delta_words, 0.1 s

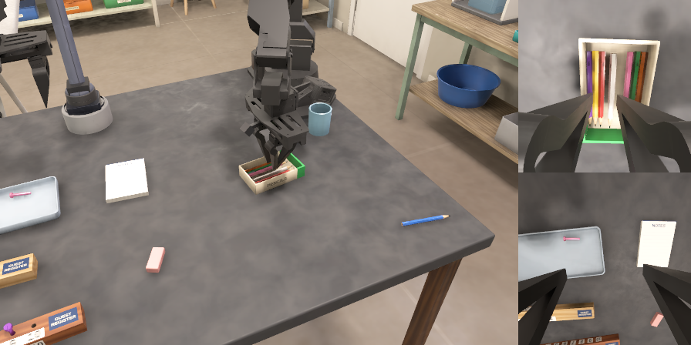R -381 328 577, 3 100 4, 94 -4 35, 66. L 17 468 608, 1 100 1, -46 -1 89, 21. Camera 513, -1 63 77, 100 2 0

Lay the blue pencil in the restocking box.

L right 35 up 18 near 19 tipnear 1 cw 3
